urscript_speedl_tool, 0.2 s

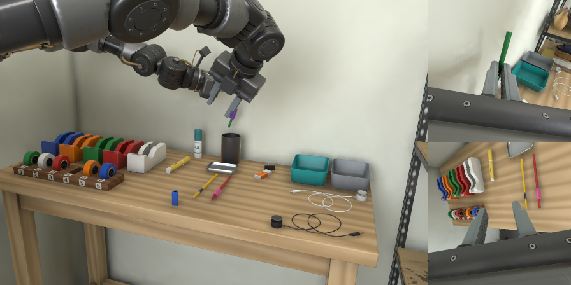R 19 165 853, -35 77 54, 81 53 -24, 40. L 79 171 1117, 95 26 19, 16 14 -98, 6. Camera 404, 1 29 96, 100 -2 0

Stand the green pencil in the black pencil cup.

speedl(in_tool([0.000, 0.000, 0.000, 0.00, 0.00, 0.00]), a=5) # right
rq_move(163) # right
speedl(in_tool([-0.088, 0.011, 0.025, 0.00, 0.00, 0.00]), a=5) # left
rq_move(254) # left
